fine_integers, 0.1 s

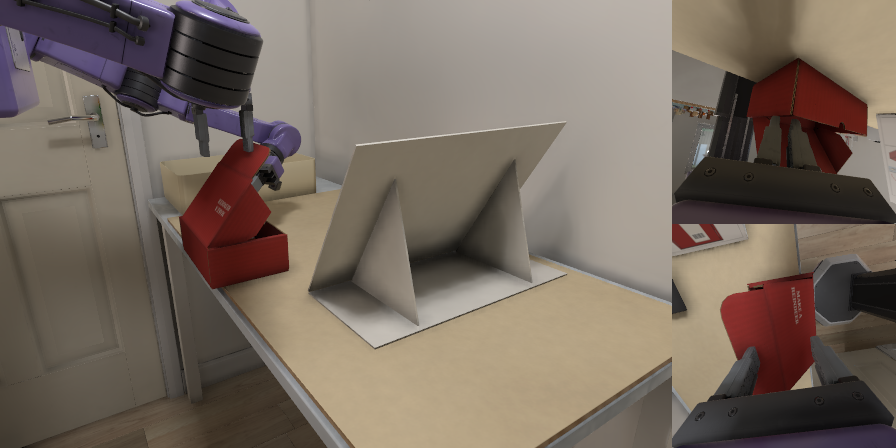R 414 -27 996, 0 0 -100, -100 -5 0, 71. L 463 101 861, -71 -46 -53, 54 -84 1, 14. Base. Camera 203 -833 1112, 45 84 -31, 88 -48 -2
41427,-2665,99642,-22739,21648,-67,7055,46336,10109,86143,24312,7060,-13405,1400,0,0,0

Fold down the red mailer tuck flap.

41884,-2595,98980,-22701,21693,-59,7061,46054,10565,85915,21396,10206,-12792,0,-4,0,-2
